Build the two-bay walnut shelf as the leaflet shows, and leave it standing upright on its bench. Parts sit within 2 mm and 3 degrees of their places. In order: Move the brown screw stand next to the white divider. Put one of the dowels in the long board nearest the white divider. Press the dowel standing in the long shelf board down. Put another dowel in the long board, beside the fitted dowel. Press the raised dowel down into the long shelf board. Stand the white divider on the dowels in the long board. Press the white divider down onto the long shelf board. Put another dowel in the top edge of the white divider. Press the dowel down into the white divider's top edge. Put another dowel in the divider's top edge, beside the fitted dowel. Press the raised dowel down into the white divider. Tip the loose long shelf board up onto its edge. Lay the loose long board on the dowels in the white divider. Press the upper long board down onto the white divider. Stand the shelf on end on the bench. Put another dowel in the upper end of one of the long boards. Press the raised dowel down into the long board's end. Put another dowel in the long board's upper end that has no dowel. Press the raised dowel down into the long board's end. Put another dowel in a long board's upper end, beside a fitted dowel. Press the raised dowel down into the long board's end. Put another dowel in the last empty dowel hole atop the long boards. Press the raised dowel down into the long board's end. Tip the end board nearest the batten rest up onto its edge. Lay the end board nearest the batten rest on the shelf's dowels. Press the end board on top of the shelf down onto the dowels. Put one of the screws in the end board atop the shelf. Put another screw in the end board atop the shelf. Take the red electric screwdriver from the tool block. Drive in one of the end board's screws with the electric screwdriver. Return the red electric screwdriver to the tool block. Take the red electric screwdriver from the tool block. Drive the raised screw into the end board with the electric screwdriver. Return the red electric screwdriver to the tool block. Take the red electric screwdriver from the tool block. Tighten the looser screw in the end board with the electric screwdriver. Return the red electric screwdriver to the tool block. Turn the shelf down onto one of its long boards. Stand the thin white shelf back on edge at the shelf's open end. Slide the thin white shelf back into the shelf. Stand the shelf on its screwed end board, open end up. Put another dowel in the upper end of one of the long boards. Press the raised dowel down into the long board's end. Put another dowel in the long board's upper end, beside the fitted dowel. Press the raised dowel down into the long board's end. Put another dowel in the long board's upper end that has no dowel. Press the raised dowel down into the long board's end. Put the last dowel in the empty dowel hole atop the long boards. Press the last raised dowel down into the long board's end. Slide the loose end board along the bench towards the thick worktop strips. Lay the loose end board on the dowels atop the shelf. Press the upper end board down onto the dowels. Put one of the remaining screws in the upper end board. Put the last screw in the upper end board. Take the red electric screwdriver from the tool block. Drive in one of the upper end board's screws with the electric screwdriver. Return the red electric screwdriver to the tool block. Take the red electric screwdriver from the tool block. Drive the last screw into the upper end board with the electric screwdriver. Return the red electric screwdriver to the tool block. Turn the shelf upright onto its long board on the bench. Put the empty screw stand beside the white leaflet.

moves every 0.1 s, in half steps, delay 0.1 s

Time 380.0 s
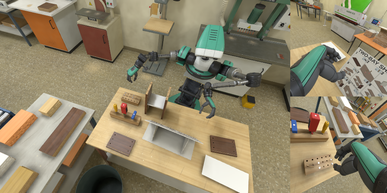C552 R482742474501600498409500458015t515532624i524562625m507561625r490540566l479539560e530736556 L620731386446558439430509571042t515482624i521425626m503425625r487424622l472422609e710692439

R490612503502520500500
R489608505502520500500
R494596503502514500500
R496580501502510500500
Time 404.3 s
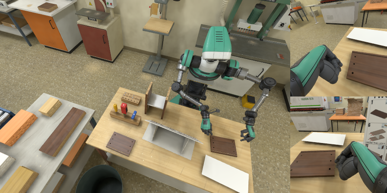C552 R647784371549575456450483415000t521544580i517547624m506544574r490540566l478539560e590770483 L708784358461588473458509590000t521456581i517452624m506457574r490460566l478461560e769724458

R490554497 L494554497
R492552499 L494550497
R496544499 L496544499
R500536500 L496536501
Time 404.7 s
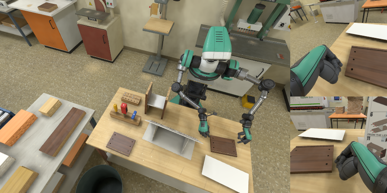C552 R646795370549575456450483415000t521544580i517547624m506544574r490540566l478539560e591773486 L707795358461588473459509591000t521456581i517452624m506457574r490460566l478461560e766727455

R502526500e502504502 L498528502
R500520500 L500520500
R498510500 L500510500
R500508500500500500500
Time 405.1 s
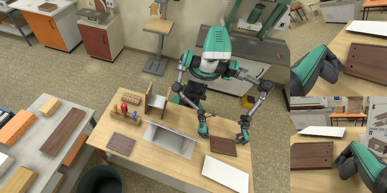C552 R646799370550574455450482415000t521544580i517547624m506544574r490540566l478539560e591774486 L707798358461588473458510590000t521456581i517453624m506457574r490460566l478461560e765728454

Li500499500
hold
L498508502i500498501
R508504497i500502501 L489502505i500498501
R519500494 L479496507i499497501
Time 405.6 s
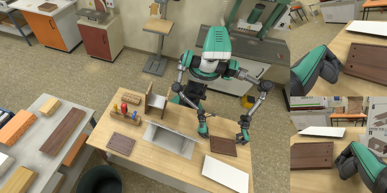C552 R646799370550574455450482415000t521544580i517547624m506544574r490540566l478539560e592774486 L706798358461588472458510590000t521456581i518453624m506457574r490460566l478461560e765728454

R525500493 L473496505
R523500495 L477496503
R516496498 L483496504
R514494500 L488492502
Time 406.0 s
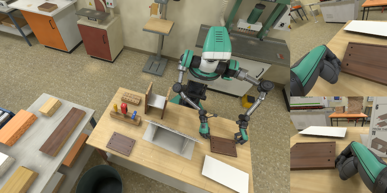C552 R649799369549575455449483416000t521544580i517550625m506544574r490540566l478539560e594774485 L703797359462588473458510590000t521456581i516446626m506457574r490460566l478461560e764727453

R512486500i500498500 L490486501i501504499
R512478502i500498499 L490478503i501506498
R512466504i500496499 L491468507i501507498
R513460508i501495499 L493460509i501508498
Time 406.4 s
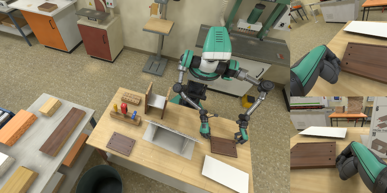C552 R649796369548575455449483416000t521544580i516552626m506544574r490540566l478539560e594773484 L703795359462588473458509590000t521456581i516445626m506457574r490460566l478461560e765727454

R513454512i501495499 L492454511i501509497
R515452512i501494498e491488495 L492452513i502510497
R513452510i501493498e491484493 L492452511i502510497
R513450508i501494498 L491452509i502511497
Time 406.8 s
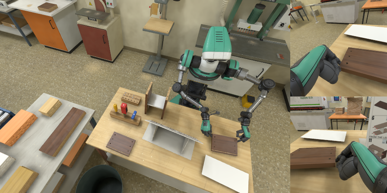C552 R650788371548575455449483416000t521544580i517550625m506544574r490540566l478539560e592771484 L703786361462588473457509590000t521456581i516445627m506457574r490460566l478461560e768725457

R512452500i501495498 L488454500i502512496
R510454487i501493498 L485456488i502513495
R508456471i501493498 L482458471i502514495
R507458463i502490496e512456471 L479460461i502511496
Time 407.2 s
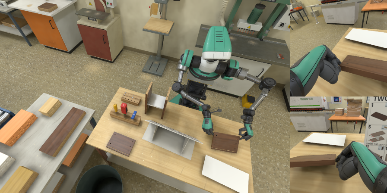C552 R649779369548575455449483416000t521544580i516552626m506544574r490540566l478539560e593767481 L703778359462588473457509590000t521456581i517451625m506457574r490460566l478461560e767723457

R510462473i502491497e503456474 L481466473
R513466490i501492497e498468484 L483470492i502510496
R516476502 L485476504i502510496
R518486504 Li502509496
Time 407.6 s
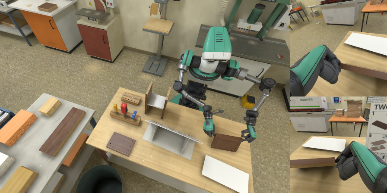C552 R648773364548575455449483416000t521544580i517547624m506544574r490540566l478539560e592760477 L702772354462589473457509590000t521456581i517452624m506457574r490460566l478461560e765722455

L485494504
Li501510496
hold
hold
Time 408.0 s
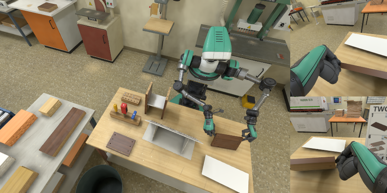C552 R648773364548575455449483416000t521544580i517547624m506544574r490540566l478539560e592760477 L703771354462589473457509590000t521456581i517454624m506457574r490460566l478461560e765722455

Ri501496499 Li501508497
R518494502 Li501508497
R517498492 L483500494
R513502481e513482490 L482504483
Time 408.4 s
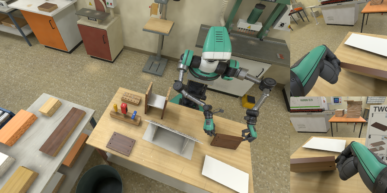C552 R648773364548575455449483416000t521544580i517549625m506544574r490540566l478539560e592760477 L702771354462588473457509590000t521456581i517452625m506457574r490460566l478461560e764722454

R512504471e512468483 L479506473
R510504467i501494497e517462482 L478504469
R511504465e520462483 L478506467
R512502467e522464483 L478504469
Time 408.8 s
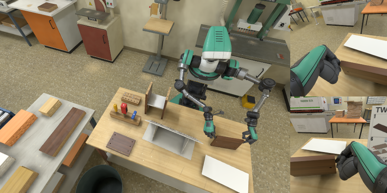C552 R647772358549575455449482416000t521544580i517548625m506544574r490540566l478539560e594752474 L702771348462588473457509590000t521456581i517452624m506457574r490460566l478461560e760720450

R513502480i500497499e518478488 L480504481
Ri501493498 L483504494i502508496
Ri500497499
Ri501494498 Li501507497
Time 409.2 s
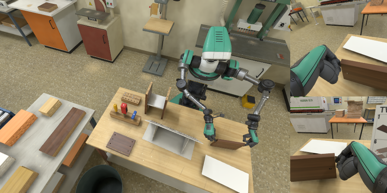C552 R646773355549575455449483416000t521544580i517549625m506544574r490540566l478539560e595749473 L701771344462588473457509590000t521456581i517452624m506457574r490460566l478461560e758720449

R516500502i501492497 Li501507497
R514502504i501494498 L487504508i501507497
R509504507e492498501 L492506511i501506497
R505506509e488494500 L497506510
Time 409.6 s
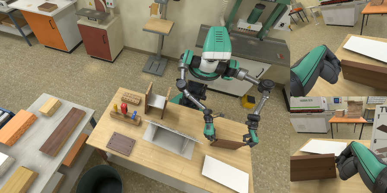C552 R646773355549575455449483416000t521544580i517546624m506544574r490540566l478539560e594750473 L701772345462588473457509590000t521456581i518454624m506457574r490460566l478461560e759721449

R501506504e490494501 L499506504i500503498
R498504502e492496501 L502506500i500501499
R494500503 L506504499i500499500
R488498502 L510500497i500498500
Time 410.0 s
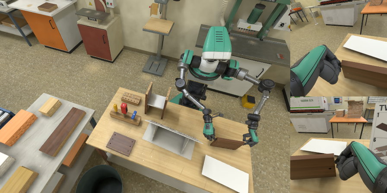C552 R645774356549575455450483415000t521544580i518544623m506544574r490540566l478539560e592749473 L702773345461588473458509590000t520457581i518456623m506457574r490460566l478461560e760721450

R485496504i500501500 L512496498i499497501
R483486504i500502501 L516488498i499496501
R483472504 L519474496i499496502
R488448502 L514448498i500498501
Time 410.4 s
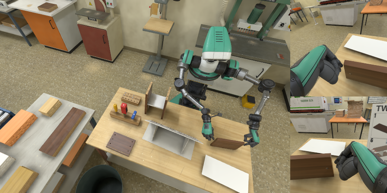C552 R642772357549575455450483415000t521544580i518545624m506544574r490540566l478539560e589748474 L705771345461588473458509590000t520457581i518455624m506457574r490460566l478461560e761721451

R494428503i499502501 L508426499i500498501
R497426504 L502424500
R500436502 L500436500
R500464500 L498462500
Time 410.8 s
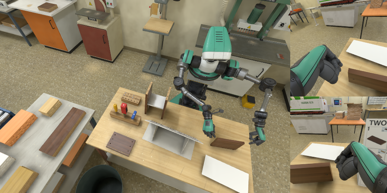C552 R641758357549575455450483415000t521544580i517547624m506544574r490540566l478539560e588742473 L706757345461588473458509590000t521456581i518453624m506457574r490460566l478461560e761718452

R500486498 L500486500
hold
hold
hold
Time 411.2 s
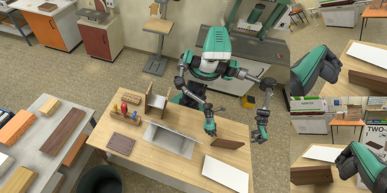C552 R641755357549575456450483415000t521544580i517547624m506544574r490540566l478539560e588742473 L706754344461588473458509590000t521456581i518453624m506457574r490460566l478461560e761718452

hold
hold
R502500502 L502500500
hold
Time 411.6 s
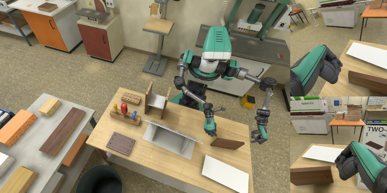C552 R641755357549575455450483415000t521544580i517547624m506544574r490540566l478539560e588742473 L706754345461588473458509590000t521456581i518453624m506457574r490460566l478461560e761718452

hold
R500500500
Re498492500
hold
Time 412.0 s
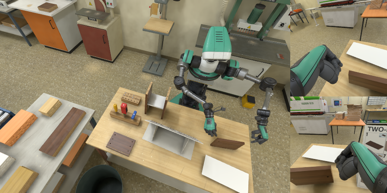C552 R641755357550575455450483415000t521544580i517547624m506544574r490540566l478539560e588741473 L707754345461588473458509590000t521456581i518453624m506457574r490460566l478461560e761718452

hold
hold
Lt500499504i499494502m500500502
Lt499504522i499478505m499498516
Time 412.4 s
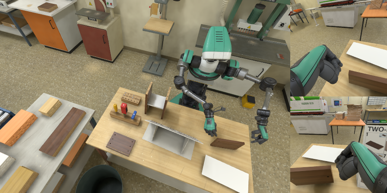C552 R641755357550575455450483415000t521544580i517547624m506544574r490540566l478539560e588741473 L707754345461588473458509590000t521456581i517452625m506457575r490460566l478461560e761717452

Lt497524540i501462504m499486536
Lt495548538i503456500m500455546
Lt496551520i503464496m501442533l501500500
Lt498533502i506478495m501453513
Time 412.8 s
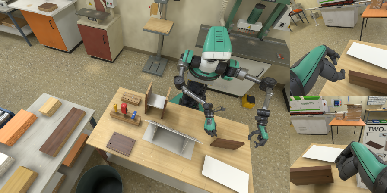C552 R641755357549575455450483415000t521544580i517547624m506544574r490540566l478539560e588741473 L707754345461588473458509590072t516498626i519404627m505418624r490460566l478461560e761717452

Lt499514497m501476501
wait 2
Lt500501500
hold
Lt500495502i500498500m500501500
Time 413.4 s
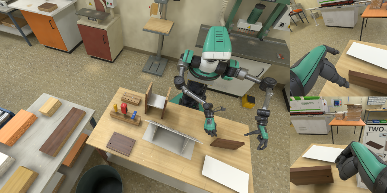C552 R641755357549575455450483415000t521544580i517547624m506544574r490540566l478539560e588741473 L707754345461588473458509590096t515512623i524399626m506394625r490460566l479461560e761717452

R487486504 L492494501501504496500t500489502i500504500m500506500
R470468510 L482486502503512490500t500488501i500510500m500512500
R445458519 L469478504504518484500t500488500i500511500m500512500
R426458526 L461474505505524480500t500491500i500510500m500512500e472474484
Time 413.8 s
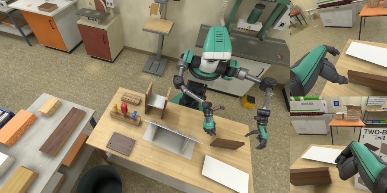C552 R635750359549575455450482415000t521544580i517547624m506544574r490540566l478539560e583740474 L703752345465591478466509593078t515499625i524408626m506405625r490460566l479461560e759716450

R426468528 L455482504505526478500t500490500i500510500m500512500
R441480522 L449494505507526479500t500488500i500510500m500512500
R464492513 L447508507507526479500t500494500i500505500
L447516505507526481500t501484498i500506499m500507498r500500499l500499498
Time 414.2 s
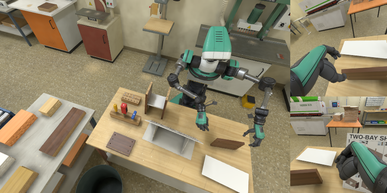C552 R622745364549575455450483415000t521544580i517547624m506544574r490540566l478539560e573740479 L693751346476596488486509599053t515487625i524419626m506419625r490460566l479461560e751712446

L447518505507526481500t500500499i500503500m500503500r501500500l500500499
L447520507507526479500t500499500i500502500m500502500r501500500
L444518509505526478500i500501500r500500501
L444518509505526480500m500501500
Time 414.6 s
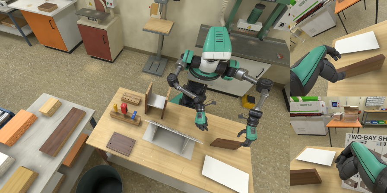C552 R622745364549575455450483415000t521544580i517547624m506544574r490540566l478539560e573740479 L682755348490599496506504600047t515484624i523422626m506422625r491460566l478461559e742711441

L453516506504522482500
L465512503504516486500
L479508503503510492500
L492502503
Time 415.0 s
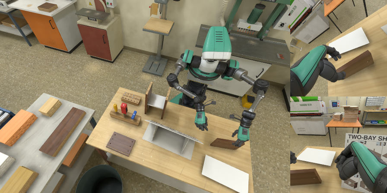C552 R622745364549575455450483415000t521544580i517547624m506544574r490540566l478539560e573740479 L675758349500600500519500598046t515483624i523422625m506423625r490460566l478461559e735711438

hold
hold
L498518502498496500500
L498538502498492498500
L498550502
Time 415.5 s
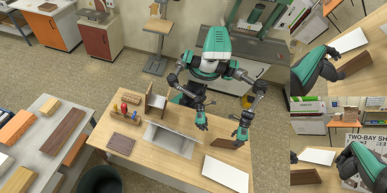C552 R622745364549575455450483415000t521544580i517547624m506544574r490540566l478539560e573740479 L674760349501600500517500598046t515483624i523422625m506423625r490460566l478461559e735712438

L498552502e498508498
L500550500e500512498
L500540500e500512498
L502526502
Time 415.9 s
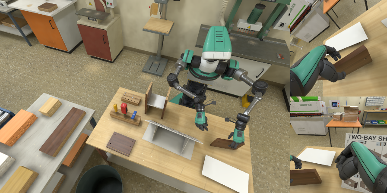C552 R622745364549575455450483415000t521544580i517547624m506544574r490540566l478539560e573740479 L674771349501600499516500599046t515483624i523422625m506423625r490460566l478461559e734714437

hold
hold
L500502500
Lt500497500i500502500m500502500
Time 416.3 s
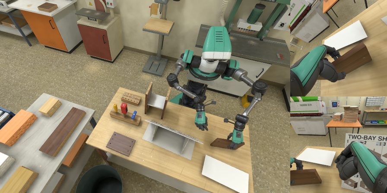C552 R622745364550575455450483415000t521544580i517547624m506544574r490540566l478539560e573740479 L674773349501600499516501599046t515483624i523422625m506423625r490460566l478461559e734714437

Lt500495500i500505500m500505500
hold
Lt500496500i500505500m500505500
Lt500496500i500505500m500505500
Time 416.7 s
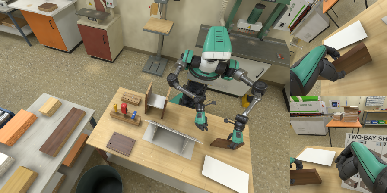C552 R622745364550575455450483415000t521544580i517547624m506544574r490540566l478539560e573740479 L674773349501600499516501599037t515479625i523427625m506427625r490460566l478461559e734714437

Lt500496500i500505500
Lt500496500i500505500m500505500
Lt500495500i500505500m500504500
Lt500495500i500505500m500505500
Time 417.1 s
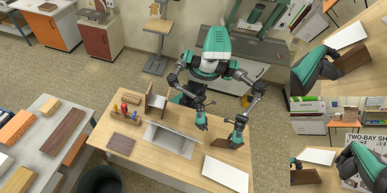C552 R622745364550575455450483415000t521544580i517547624m506544574r490540566l478539560e573740479 L674773349501600499516501599027t515475625i523433625m506433625r490460566l478461559e734714437

Lt500495500i500505500m500505500
Lt500495500i500505500m500505500
Lt499495500i500505500m500505500
Lt499495500i500505500m500505500
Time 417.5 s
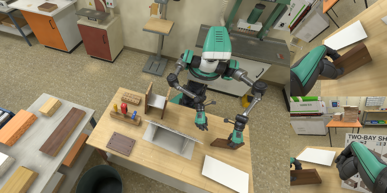C552 R622745364550575455450483415000t521544580i517547624m506544574r490540566l478539560e573740479 L674773349501600499516501599015t516469625i524439625m506439625r490460566l478461559e734714437

Lt500498500i500501500m500501500
Lt502479492i498510496m500509495r500500499l501499499
Lt505460479i496520491m499518490r500500497l501499498
Lt508449466i495527486m498524485l501500497
Lt508451467r500500497l500500497
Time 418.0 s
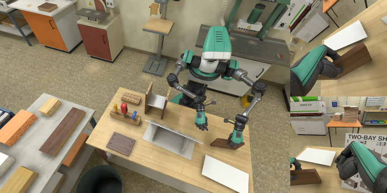C552 R622745364550575455450483415000t521544580i517547624m506544574r490540566l478539560e573740479 L674773349501600499516500599010t515465624i522441625m507441625r490460564l479461557e734714437

Lt508451467i496528486m498525485r500500497
Lr500500497l501499498
Lm498525485r500500497l501499498
L500498500
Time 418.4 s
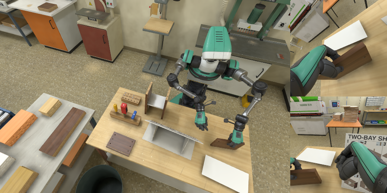C552 R622745364550575455450483415000t521544580i517547624m506544574r490540566l478539560e573740479 L674773349501600499516501599009t515465624i523441625m506441625r490460560l479460554e734714437

L500484500r500499497l500500498
L500468500
L500454500
L500450502i495528485r499499498l500499499
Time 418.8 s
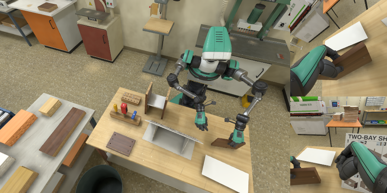C552 R622745364550575455450483415000t521544580i517547624m506544574r490540566l478539560e573740479 L674768349501600500516500599009t515465624i523441626m506441625r490459558l479460552e734713437

L500452502
L500460500
L500478500
Lr500499499l500499499
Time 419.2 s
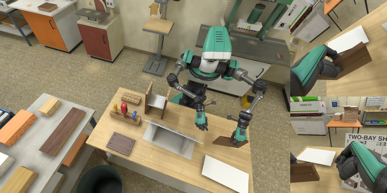C552 R622745364550575455450483415000t521544580i517547624m506544574r490540566l478539560e573740479 L674761349501600500516500599009t515465624i523441625m506441625r490458556l478459551e734711438

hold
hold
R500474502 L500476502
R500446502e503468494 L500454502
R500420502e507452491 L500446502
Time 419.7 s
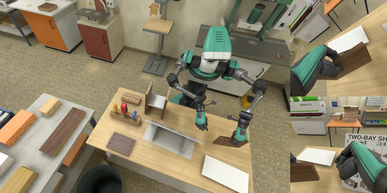C552 R622742363550574455450483415000t521544580i517547624m506544574r490540566l478539560e573737478 L674758349501600499516500599009t515465624i523441625m506441625r490457556l478458551e734709438

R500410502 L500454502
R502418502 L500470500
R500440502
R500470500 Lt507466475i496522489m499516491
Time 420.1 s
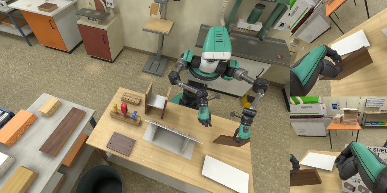C552 R622725364550575455450483415000t521544580i517547624m506544574r490540566l478539560e576728476 L674750349501600499516501599000t516449618i523447623m505452619r490457556l478458551e733707438

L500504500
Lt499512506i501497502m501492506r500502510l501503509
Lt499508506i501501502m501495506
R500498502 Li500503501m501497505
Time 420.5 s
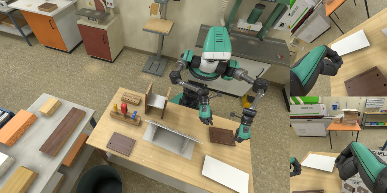C552 R622723364550575456450483415000t521544580i517547624m506544574r490540566l478539560e576728476 L674750349501600500516500599000t516452621i524445625m506451622r490459561l479460555e733708438

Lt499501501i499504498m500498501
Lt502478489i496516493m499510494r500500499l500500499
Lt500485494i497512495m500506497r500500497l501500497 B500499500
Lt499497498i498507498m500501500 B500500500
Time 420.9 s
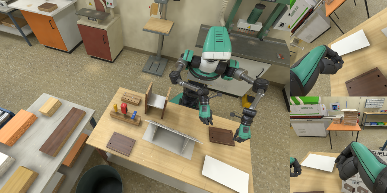C552 R622723364550575455450483415000t521544580i517547624m506544574r490540566l478539560e576728476 L674750349501600500516500599000t517450622i525446626m506453623r490459565l479461559e733708438

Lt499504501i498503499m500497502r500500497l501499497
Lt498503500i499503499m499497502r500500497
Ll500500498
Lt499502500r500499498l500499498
